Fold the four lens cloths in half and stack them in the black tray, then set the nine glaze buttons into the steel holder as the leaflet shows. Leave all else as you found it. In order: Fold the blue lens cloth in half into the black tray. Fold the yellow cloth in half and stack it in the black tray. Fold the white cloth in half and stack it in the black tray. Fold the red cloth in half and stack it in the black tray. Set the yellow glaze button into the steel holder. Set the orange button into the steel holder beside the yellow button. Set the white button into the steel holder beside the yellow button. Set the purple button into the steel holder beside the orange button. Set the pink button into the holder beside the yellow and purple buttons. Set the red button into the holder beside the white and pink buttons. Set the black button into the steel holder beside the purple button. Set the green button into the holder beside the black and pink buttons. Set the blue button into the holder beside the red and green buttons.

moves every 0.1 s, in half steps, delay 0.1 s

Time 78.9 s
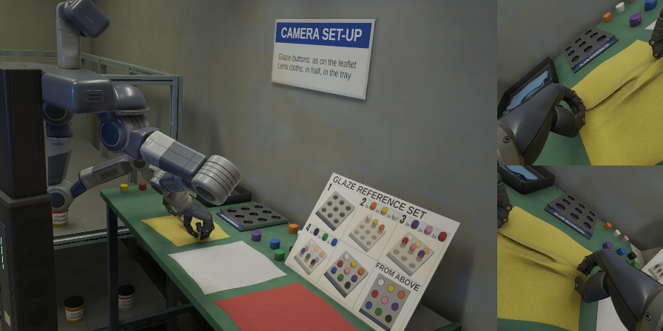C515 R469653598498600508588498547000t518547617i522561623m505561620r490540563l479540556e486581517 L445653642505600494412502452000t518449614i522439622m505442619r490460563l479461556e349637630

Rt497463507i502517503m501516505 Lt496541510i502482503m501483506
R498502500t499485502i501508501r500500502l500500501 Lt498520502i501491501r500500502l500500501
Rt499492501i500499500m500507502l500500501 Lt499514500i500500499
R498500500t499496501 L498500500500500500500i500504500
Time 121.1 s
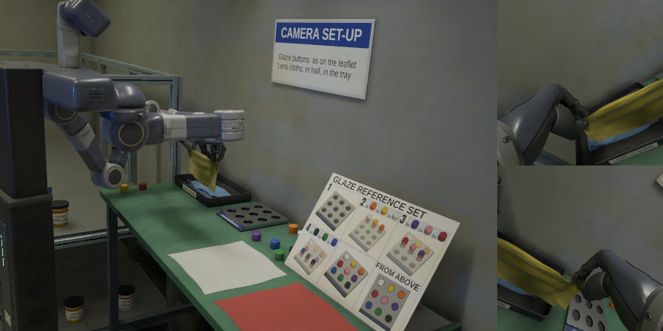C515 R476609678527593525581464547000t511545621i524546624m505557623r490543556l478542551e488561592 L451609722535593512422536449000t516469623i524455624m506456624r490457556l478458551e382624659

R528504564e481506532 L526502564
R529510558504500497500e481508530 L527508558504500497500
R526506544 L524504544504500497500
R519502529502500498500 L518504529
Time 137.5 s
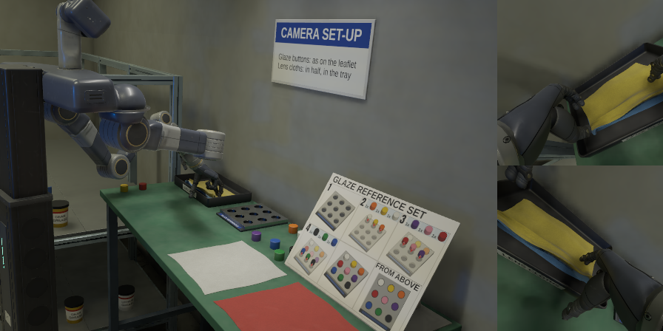C515 R466649690496600497585505552096t516487623i524606624m507607625r490540566l479539560e475580605 L447633735511599497415508448041t515481625i524425625m506425626r490460566l478460559e383619666

R492496489
R492496491
R497498492
hold
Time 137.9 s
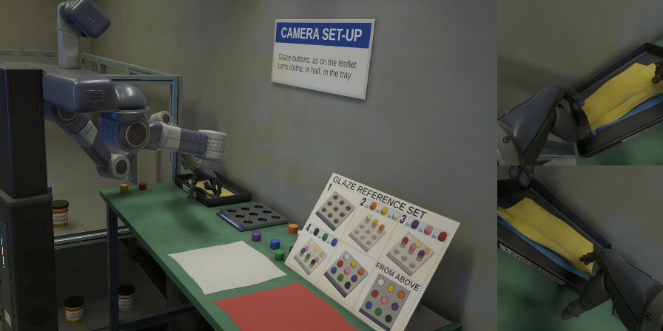C515 R465649688496600497585505552096t516487623i524606624m507607625r490540566l479539560e476580604 L448633735511599497415508448041t515481625i524425625m506425626r490460566l478460559e383619666

hold
hold
R503496506
R509492515
R513494518
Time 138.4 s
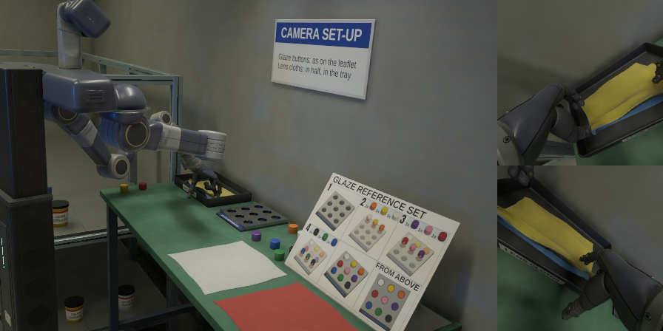C515 R466648689496600497585505552096t516487623i524606624m507607625r490540566l479539560e475580605 L448633735511599497415508448041t515481625i524425625m506425626r490460566l478460559e383619666

R513500516
R510504508
R505506503e495498505
R502506500
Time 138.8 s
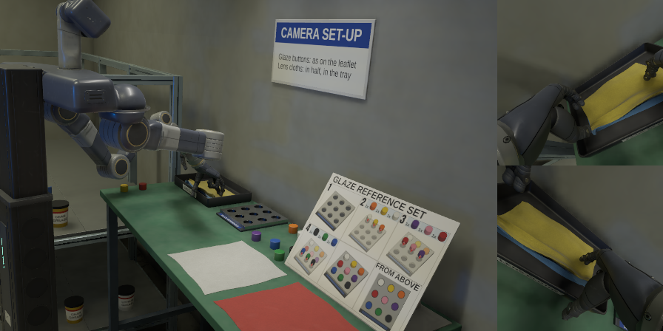C515 R468649692496600497585505552096t516487623i524606624m507607625r490540566l479539560e473580606 L448633735511599497415508448041t515481625i524425625m506425626r490460566l478460559e383619666

R500504498
hold
hold
hold
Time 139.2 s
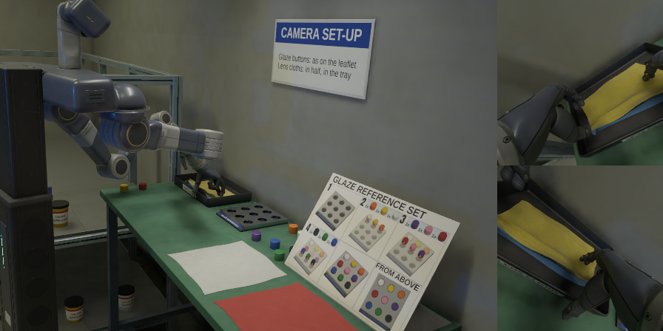C515 R468650693496600497585505552096t516487623i524606624m506607625r490540566l479539560e473580606 L447633735511599497415508448041t515481625i524425625m506425626r490460566l478460559e383619666

R499500496
R497500492
R494500489
R494500489
R494500487
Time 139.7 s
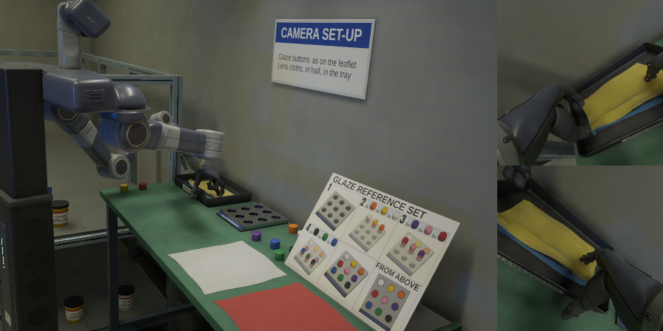C515 R467650691496600497585505552096t516487623i524606624m507607625r490540566l479539560e474580606 L448633735511599497415508448041t515481625i524425625m506425626r490460566l478460559e383619666

R492500487m499498500
R492500487
R492498487
R494498489
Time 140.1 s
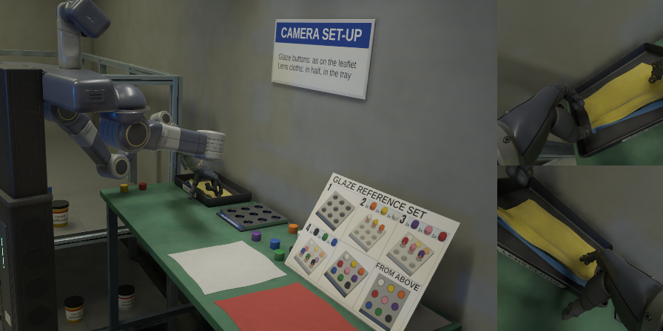C515 R466650689496600497585505552096t516488623i524606624m506606625r490540566l479539560e475580604 L448633735511599497415508448041t515481625i524425625m506425626r490460566l478460559e383619666

R494498491m500499500
hold
hold
hold
R500494498
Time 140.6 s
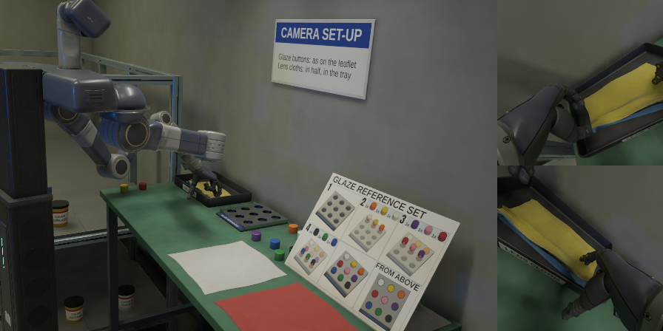C515 R465650688496600497585505552096t516488623i524606624m506606625r490540566l479539560e475580604 L448633735511599497415508448041t515481625i524425625m506425626r490460566l478460559e383619666

R500488498
R502482498502500498500
R502476498t499503501i500497501m500497500
R504474499502498498500
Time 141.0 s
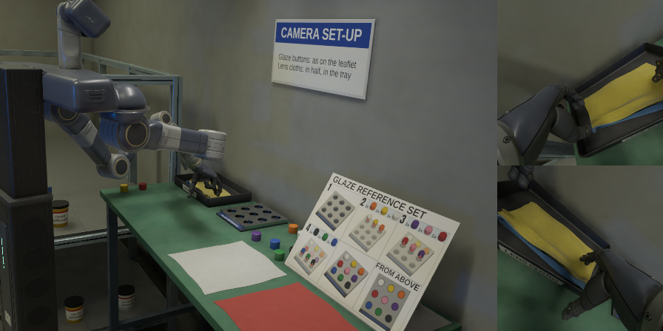C515 R465646688497600498585504552096t515488623i524605624m506605625r490540566l479539560e476579604 L448633735511599497415508448041t515481625i524425625m506425626r490460566l478460559e383619666

R508474501502498498500t500508501i500497501m500496500e506482499
R514474501502498498500t500504501i500495500m500494500
R518476501504496497500t500505500i500491500
R523482502503496495500t500504500i500496500m500494500
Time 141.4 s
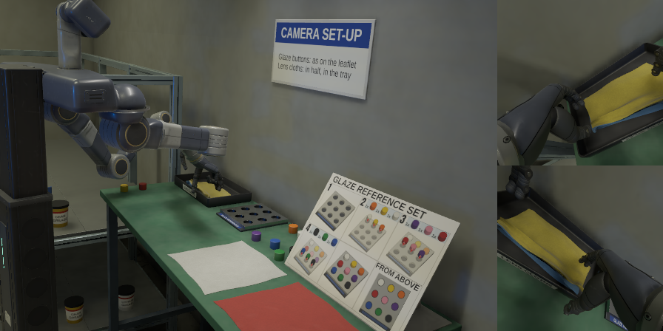C515 R468641689499600499584502554088t515495625i524597626m506598625r490540566l479539560e478576603 L447633735511599497415508448041t515481625i524425625m506425626r490460566l478460559e383619666

R525490502501496496500t500508500i500496500m500495500
R525494502502494498500t500504500i500495500m500495500
R525496502502494500500t500504500i500492500m500495500
R527498501502494500500t500504500i500496500m500495500
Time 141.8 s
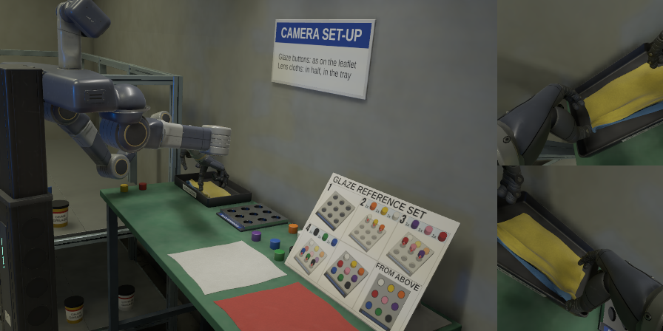C515 R474640690501600500582499558075t515501625i524591626m506592625r490540566l479539560e480575601 L448633735511599497415508448041t515481625i524425625m506425626r490460566l478460559e383619666

R529500501502494498500t500504500i500496500m500495500
R529500503502494498500t500504500i500496500m501495500
R527500503502494500500t500508500i500496500m501495500
R527498503502492500500t500504500i500496500m500495500e507494493
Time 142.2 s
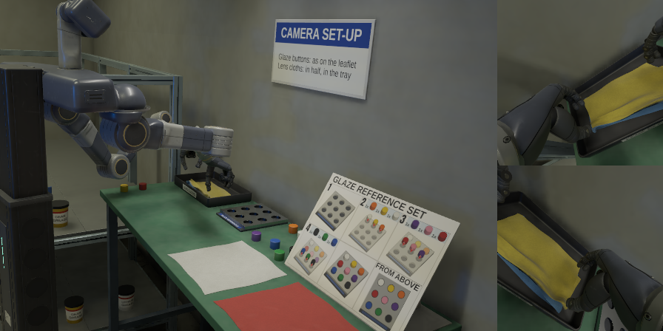C515 R480640691501600501579498561063t515507625i524586626m507586625r490540566l479539560e481576599 L448633735511599497415508448041t515481625i524425625m506425626r490460566l478460559e383619666

R527498501500492498500t500504500i500495500m500495500
R527500503500492498500t500504500m500495500
R525506504502494500500i500495500m500496500
R523510502502494500500t500504500m500497500
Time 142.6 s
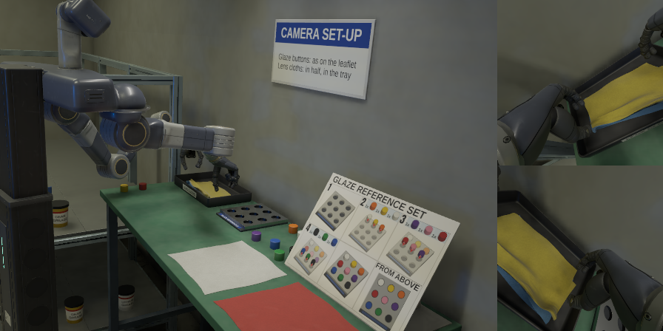C515 R486641692502600502575497566052t515513625i524580626m506580625r490540566l479539560e482575597 L448633735511599497415508448041t515481625i524425625m506425626r490460566l478460559e383619666

R519510503500494500500t500504500m500498500
R514508501500494500500t501516498i499492499m500492499r500501498l500501498
R508504501t500503500i500497500m500498500r500501500l501500500
R506502499t500497500i500501500m500501500r500500501
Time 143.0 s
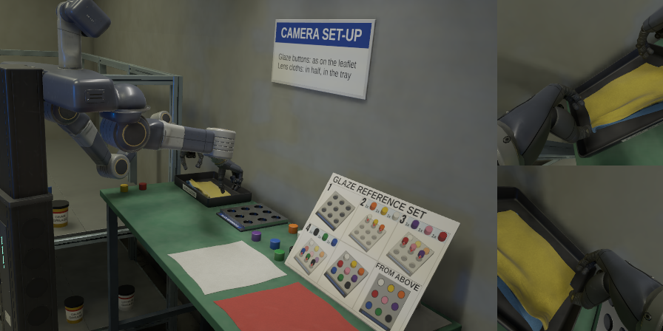C515 R490643693502600501573497569035t516523624i523574625m506574625r490541565l479539559e483576597 L448633735511599497415508448041t515481625i524425625m506425626r490460566l478460559e383619666

Rl500500501
hold
hold
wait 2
R498498500498500502500
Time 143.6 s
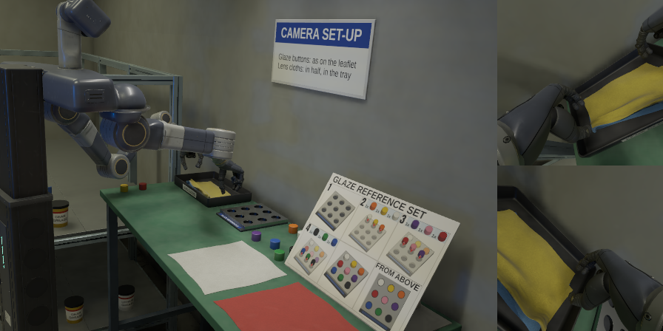C515 R490643693502600502573497569046t515516624i523577625m506577625r490540566l478539560e482577597 L448633735511599497415508448041t515481625i524425625m506425626r490460566l478460559e383619666

R498498502496500503500
R499500504495500505500
R497502507493502507500
R497504509492502510500
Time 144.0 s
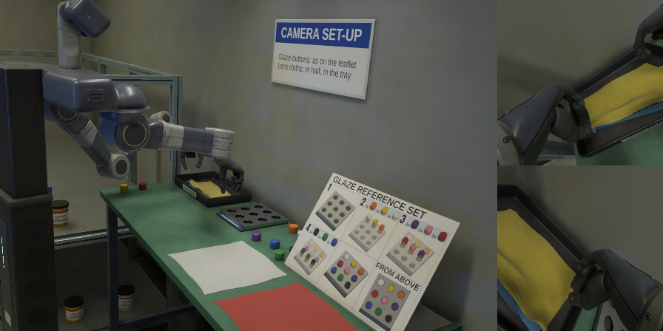C515 R490643695498600498573503568046t515516624i523577625m506577625r490540566l478539560e480577600 L448633735511599497415508448041t515481625i524425625m506425626r490460566l478460559e383619666

R497506509492502510500
R497510507492504510500
R497512505492504510500
R498516502492502510500
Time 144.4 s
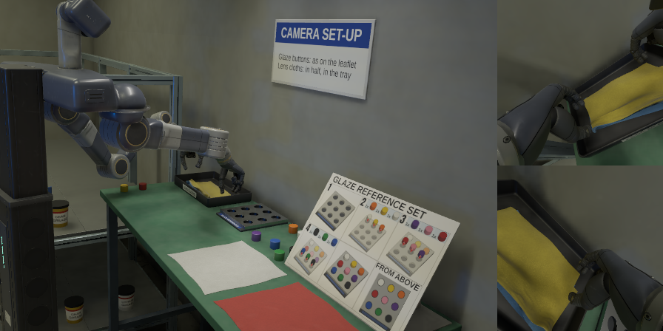C515 R489646696490599491574513566046t515516624i523577625m506577625r490540566l478539560e475578605 L448633735511599497415508448041t515481625i524425625m506425626r490460566l478460559e383619666

R498518500495500507500
R498518498498500502500
R498514498
R500508498
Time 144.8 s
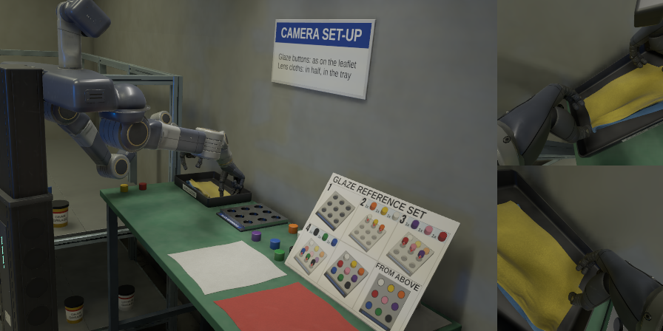C515 R489650697487598488574517565046t515516624i523577625m506577625r490540566l478539560e472580607 L448633735511599497415508448041t515481625i524425625m506425626r490460566l478460559e383619666

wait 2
Ri501501500
hold
Ri501502500
R497500494
R497500492
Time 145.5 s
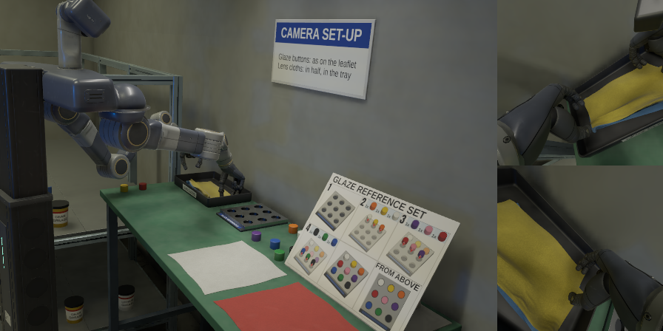C515 R489650697487599489574517565047t515516624i524577625m506577625r490540566l478539560e473580607 L448633735511599497415508448041t515481625i524425625m506425626r490460566l478460559e383619666

R496500489
R493500485
R491500485i499500500
R493500485e508498497
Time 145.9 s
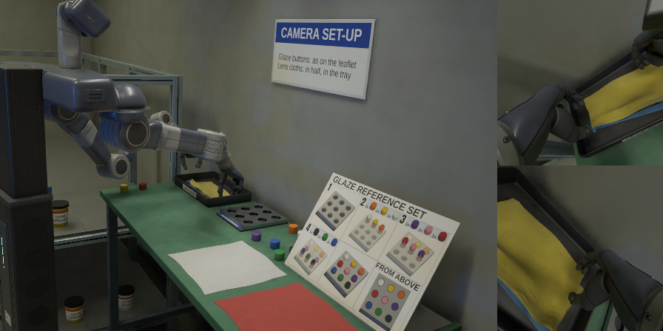C515 R488650695488599489574517566047t515516624i524579625m506577625r490540566l478539560e475580605 L448633735511599497415508448041t515481625i524425625m506425626r490460566l478460559e383619666

R493500485e509494492
R493500485i500500501
R493500485
R494500487
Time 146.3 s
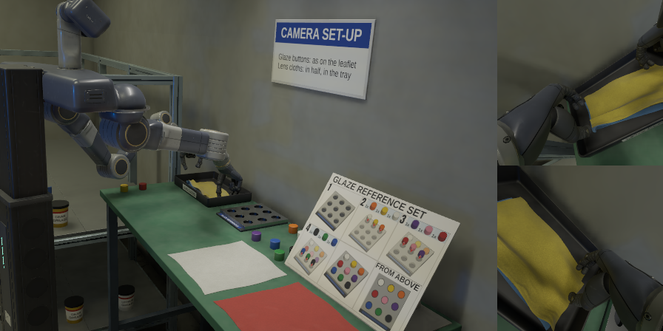C515 R486650692488599489574516566047t515516624i524579626m506577625r490540566l478539560e477579602 L447633735511599497415508448041t515481625i524425625m506425626r490460566l478460559e383619666

Ri500499500
Ri500498500
hold
R497502496
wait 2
R499496496i500499499
R499492496
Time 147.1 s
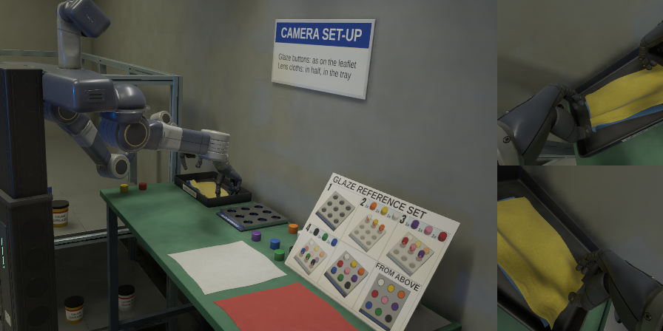C515 R486650692488599489574517565047t515516624i524577626m506577625r490540566l478539560e478579602 L448633735511599497415508448041t515481625i524425625m506425626r490460566l478460559e383619666

R498484498502502498500
R498476498t500501500
R496480499503504495500t500507499i500497500m500497500r500500499l501500499
R496488501505504495500t500503500i500498500l501500500
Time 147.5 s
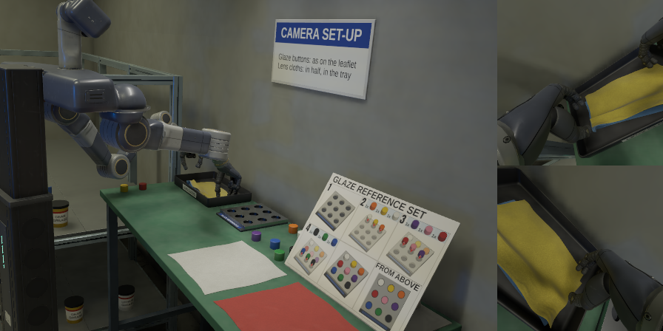C515 R486647692489599490575515565045t515516624i524576625m506577625r490540566l478539560e479577601 L448633735511599497415508448041t515481625i524425625m506425626r490460566l478460559e383619666

R492494503507506493500t500507499i500497500m500497499
R491498506506508491500t501519496i499491499m500491498r500500497l500500498
R485500507506508491500t500503501i500496501m500496501r500500501l500500501
R483502509506508491500t500500501i500497500m500497501r500500501l500500501
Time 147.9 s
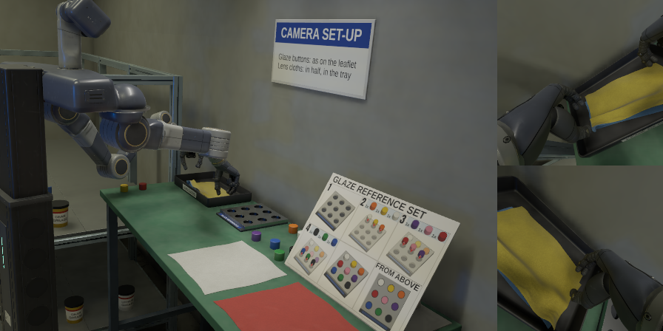C515 R485646693494600495579508561024t516530622i523569625m506570624r490540564l479539558e478577602 L448633735511599497415508448041t515481625i524425625m506425626r490460566l478460559e383619666

R485502507507508493500t499497502i501497501m500497501
R489502504507508493500t500504499i500497499m500497499
R489506504505508493500t501519495i499490498m499491497r500500498l500500498
R490510502503506495500t500503500i500498500m500499500r499500500l500500499
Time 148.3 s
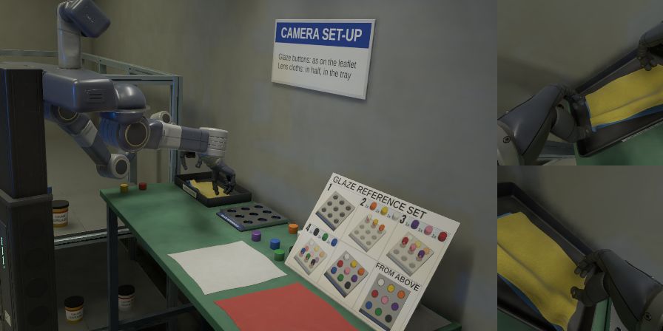C515 R482647695500600500582500557021t515530624i524566625m506567624r490540566l479539560e476578605 L448633735511599497415508448041t515481625i524425625m506425626r490460566l478460559e383619666

R494514499502506498500t501507498i500496499m500496499r500500498l500500498
R494516499502506498500t499491503i501503501m500502502r500500501l500500501
R496512499
R497508496i500503501e494498509
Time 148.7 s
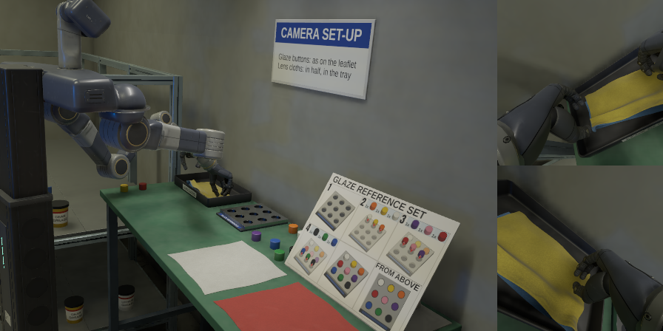C515 R480650696502600501585498553014t515534623i524563625m506564624r490540565l479539559e474580606 L448633735511599497415508448041t515481625i524425625m506425626r490460566l478460559e383619666

Re497498505
R500502498
R502502500t500497500
R502502502500502500500m501501500
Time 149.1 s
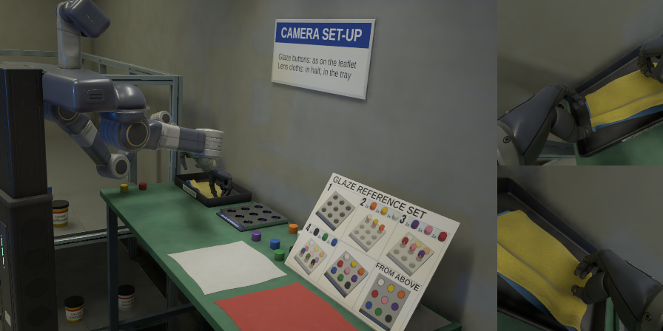C515 R481651696502600501585497553018t515531624i524564625m506564625r490540566l479539559e473579606 L447633735511599497415508448041t515481625i524425625m506425626r490460566l478460559e383619666

R505502505t500497500i500501501 L500498498
R508502509
R508502511t501499500m500502501
R508500511
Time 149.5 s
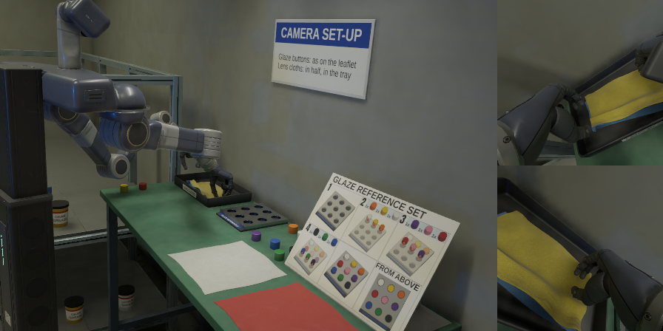C515 R482651698502600501585497552021t514528624i523564626m507565625r490540566l479539559e471580608 L447633735511599497415508448041t515481625i524425625m506425626r490460566l478460559e383619666

R510502512i501502500
R510502512
R508500511t501500501
R505502507
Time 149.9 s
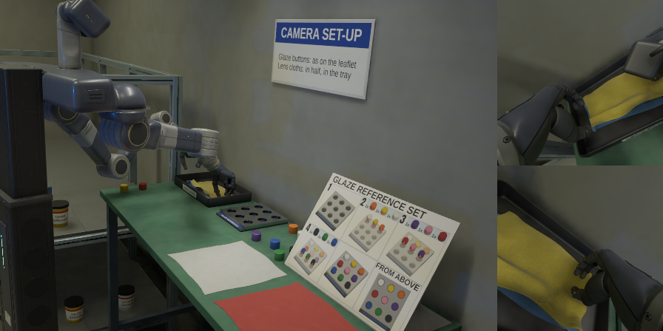C515 R484651701502600501585497552022t515528624i524565625m507565625r490540566l479539559e469580610 L447633735511599497415508448041t515481625i524425625m506425626r490460566l478460559e383619666

R505502503
R502500500
R500496500t502501500
R500490498i500502501
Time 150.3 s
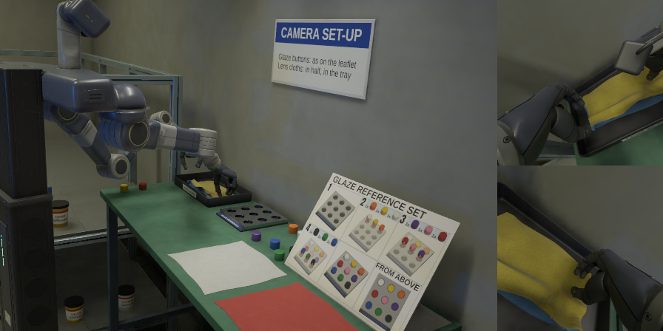C515 R485650702502600501585498552022t515528625i524565625m507565625r490540566l479539559e468580611 L447633735511599497415508448041t515481625i524425625m506425626r490460566l478460559e383619666

R499478496i499500500
R497468494t499497500i499502500m500503500
R495462493
R494462489502500498500e515478491
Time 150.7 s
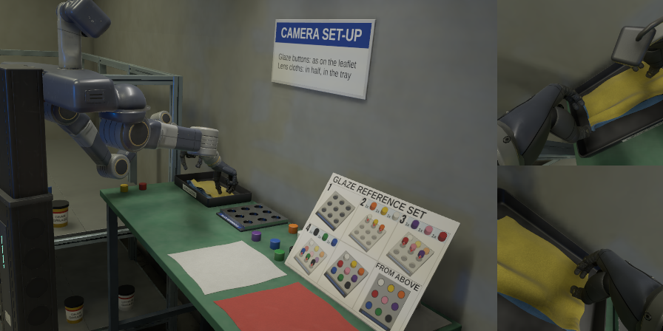C515 R484646702503600501585497552025t516527625i523567626m507568626r490540566l479539559e470577610 L448633735511599497415508448041t515481625i524425625m506425626r490460566l478460559e383619666

R493464483t500496500i500504500m500503500e520476486
R490464479t500498500i500502500m500502500
R488468478502500500500t500495500i500505500m500505500
R490470477502500498500t500498500i500502500m500502500
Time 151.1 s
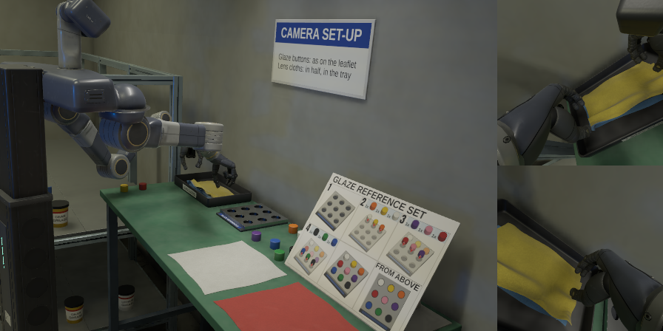C515 R483638699504600502585496552032t515523625i523570626m507571626r490540566l479539559e475573607 L447633735511599497415508448041t515481625i524425625m506425626r490460566l478460559e383619666

R492480479t500496500i500504500m500504500
R493486485
hold
hold
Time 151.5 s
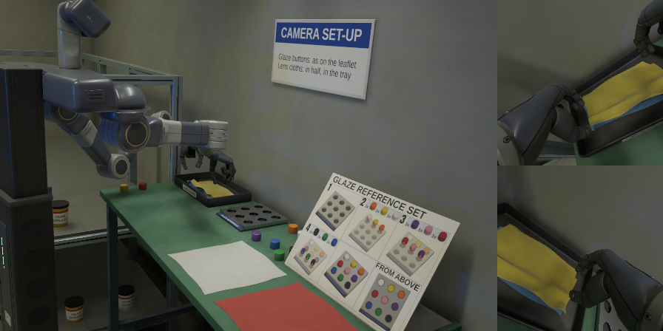C515 R481634696505600503585494552040t515519625i523575626m507575626r490540566l479539559e477571604 L447633735511599497415508448041t515481625i524425625m506425626r490460566l478460559e383619666

hold
R492492487502498502500t500499500i500501500 L494492487500498500500t500501500i500499500m500499500
R487486474t500497500i500502500m500502500 L487486472t500503500i500497500m500497500
R482476457504496501500i500502500e530486466 L482480455498496502500
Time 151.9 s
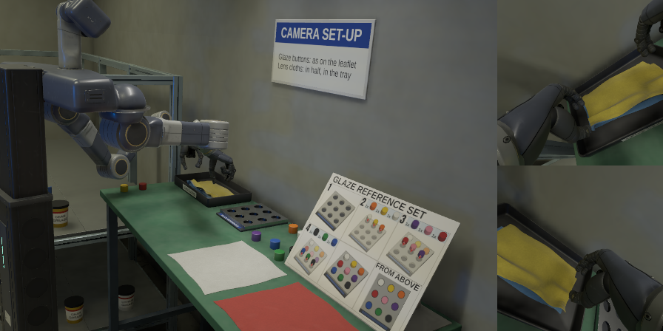C515 R480633694504600503585495553041t515519625i523575626m507575626r490540566l479539559e479571602 L447632734511599497416508447042t515482625i524425625m506424626r490460566l478460559e382620665

R475472441505494503500i500502500e537484457 L475476440498494502500t500503500i500497500m500497500
R473472430505494505500t500497500i500503500m500503500e541486446 L473476428498492502500t500503500i500497500m500497500
R472476426505492505500 L472482422498492502500t500503500i500497500
R476486423503492506500t500497500i500503500m500503500 L473488419496494503500t500503500m500498500
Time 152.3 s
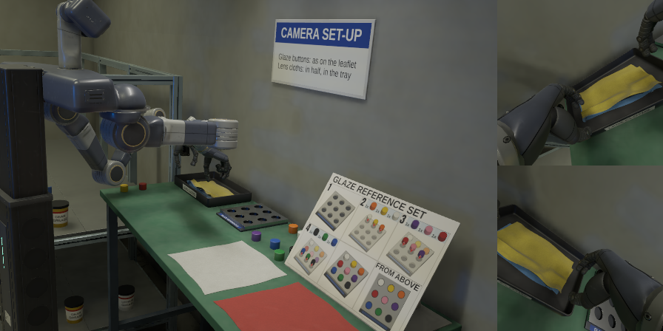C515 R475628682502600508583494556048t515515625i523578626m507579626r490540566l479539559e488568591 L441627721510599497418506443050t515485625i524421625m506420626r490460566l478460559e379626657

R478494423501492506500t500497500i500503500m500502500 L477496419495494505500i500498500m500498500
R480500422497492507500m500502500e526496442 L479502418495494507500t500502500
R482502422495492505500t500498500i500502500m500502500 L481504416495494505500t500502500i500498500m500498500
R483506420495492505500 L481506416495494505500
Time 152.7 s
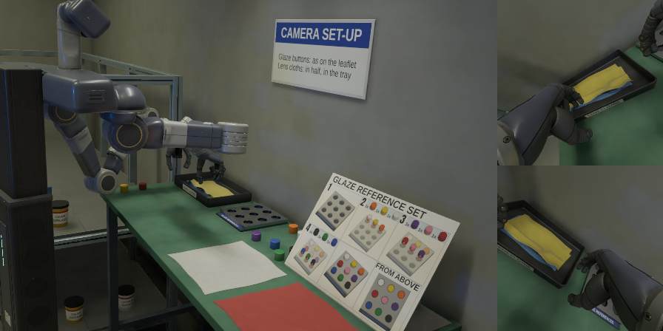C515 R470627665497600508579497561054t515512625i523581626m507581626r490540566l479539559e494568577 L436627703507600495421502439055t515488625i524419625m506418626r490460566l478460559e374631649

R485508417495492505500t500498500i500502500m500502500 L483508416495494505500t500502500i500498500m500498500
R487512417495492505500e515498434 L487512415495494507500i500499500
R489516419495492505500m499502500 L489516417495494507500i500499500
R492522424495494505500 L490520421497494505500i500499500
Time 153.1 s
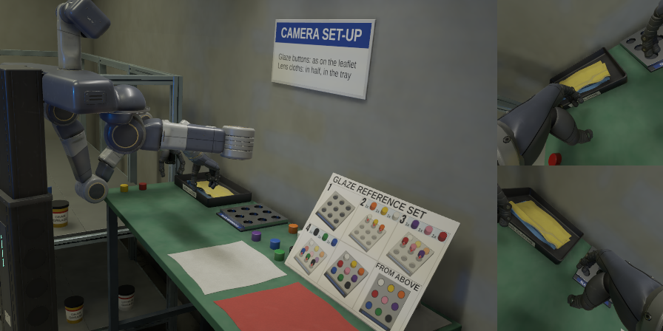C515 R467629647494600505575502566058t515511625i524583626m507583626r490540566l479539559e497568562 L433629685503600492424497435058t515490625i524417625m506416626r490460566l478460559e368634640

R493524430495494505500t500499500i500501500 L491522426497494505500t500501500m500499500
R496518446497494505500 L494518446496496503500
R498512464496496503500 L498514464496498503500
R499508484 L499508482
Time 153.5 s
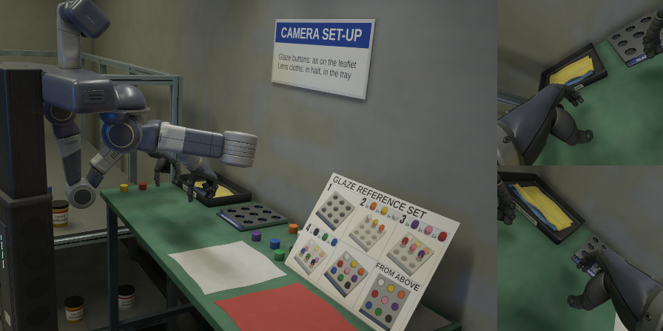C515 R466633634490599502572506569059t515510625i524584626m506584626r490540566l479539559e498570550 L431633671501600490427494432060t515491625i524416625m506416626r490460566l478460559e362636635

Re500494500
hold
hold
hold
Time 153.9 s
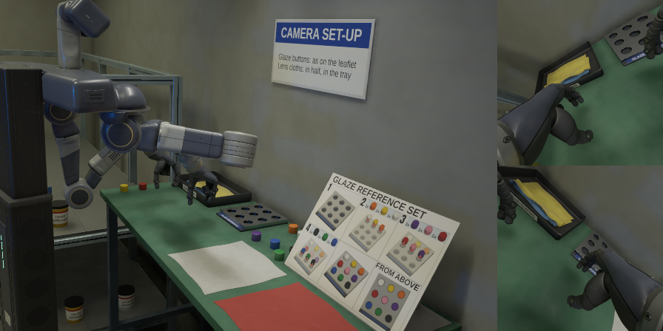C515 R467634633490599501572507569059t515510625i524584626m506584626r490540566l479539559e498569550 L432634669500599490427493432060t515491625i524416625m506416626r490460566l478460559e362636635

hold
R496498501 L496500501
hold
R496498501
hold
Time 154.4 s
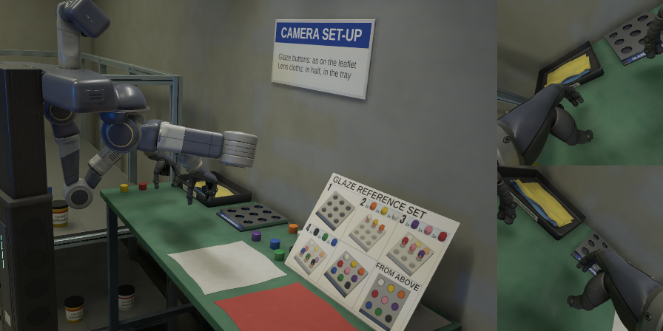C515 R466634633490599501572507569059t515510625i524584626m506584626r490540566l479539559e498569551 L431634670500599490427493432060t515491625i524416625m506416626r490460566l478460559e361636635

hold
hold
B499498499
B497490496
B494480492
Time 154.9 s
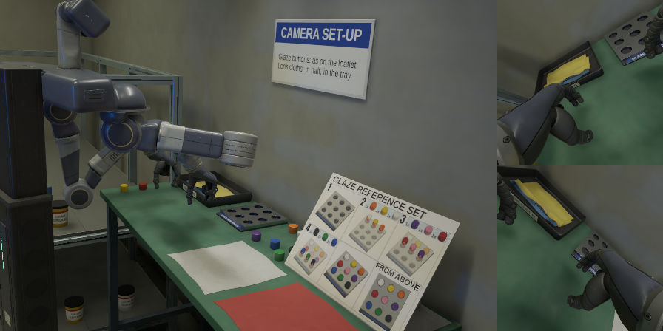C515 R467634632490600500573507568059t515510625i524584626m506584626r490540566l479539559e498569549 L432635669500599489427493432060t515491625i524416625m506416626r490460566l478460559e362636633

B491469488
B488460485
B485452482
B482446479
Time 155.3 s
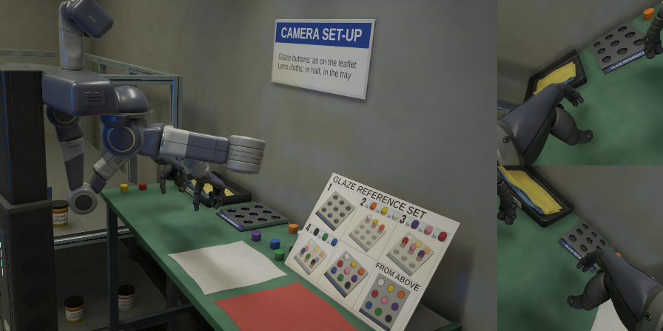C515 R477634611490599501575507565059t515510625i524584626m506584626r490540566l479539559e505569527 L444634650500599489424493436060t515491625i524416625m506416626r490460566l478460559e372636618

L498498498 B481441477
B480438476
B480437476
B480438476
